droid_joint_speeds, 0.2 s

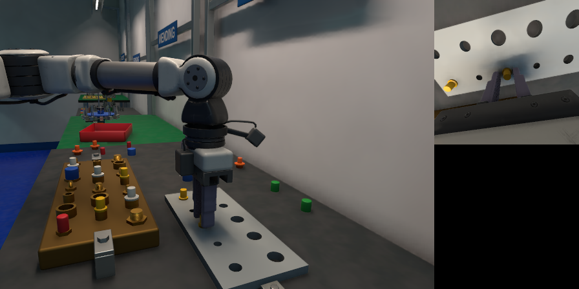R joints -39 96 90 89 83 89 132, 799 -59 32, 0 -1 -100, -3 -100 1, 26. Torso joints 584. Base. Camera 623 -459 256, 43 87 -23, 90 -44 3

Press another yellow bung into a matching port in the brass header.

[-0.01, 0.00, 0.00, 0.01, 0.00, 0.00, 0.00, 1.00, 0.000, 0.000, 0.000, 0.00]
